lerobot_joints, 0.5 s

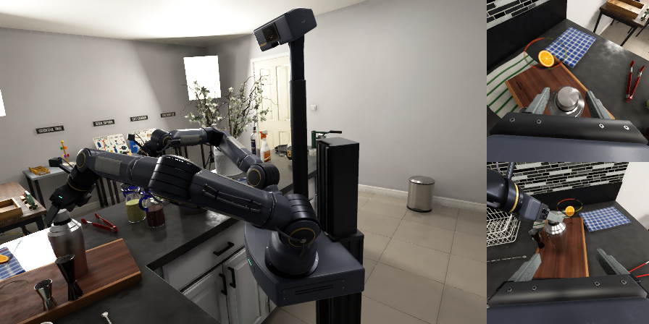R joints 49 46 86 96 106 -42 16, 606 -143 1198, 70 45 -56, 54 -84 0, 110. L joints -3 59 47 52 105 -53 29, 744 4 1162, 68 -20 -71, -28 -96 0, 70. Torso joints 579. Base. Camera 267 813 1466, -12 -96 -25, -99 14 -8
{"right_j1.pos": 48.6, "right_j2.pos": 46.2, "right_j3.pos": 86.4, "right_j4.pos": 96.0, "right_j5.pos": 105.7, "right_j6.pos": -42.4, "right_j7.pos": 15.6, "right_grip.pos": 100, "left_j1.pos": -3.1, "left_j2.pos": 58.8, "left_j3.pos": 46.7, "left_j4.pos": 52.4, "left_j5.pos": 105.2, "left_j6.pos": -53.3, "left_j7.pos": 29.3, "left_grip.pos": 64, "t1.pos": 578.9, "forward.pos": 0.0, "left.pos": 0.0, "turn_left.pos": 0.0}

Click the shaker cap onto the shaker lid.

{"right_j1.pos": 48.6, "right_j2.pos": 46.2, "right_j3.pos": 86.4, "right_j4.pos": 96.1, "right_j5.pos": 105.7, "right_j6.pos": -42.4, "right_j7.pos": 15.6, "right_grip.pos": 100, "left_j1.pos": -2.4, "left_j2.pos": 54.6, "left_j3.pos": 47.9, "left_j4.pos": 55.4, "left_j5.pos": 106.7, "left_j6.pos": -55.6, "left_j7.pos": 29.8, "left_grip.pos": 64, "t1.pos": 578.9, "forward.pos": -0.1, "left.pos": 0.0, "turn_left.pos": 0.0}
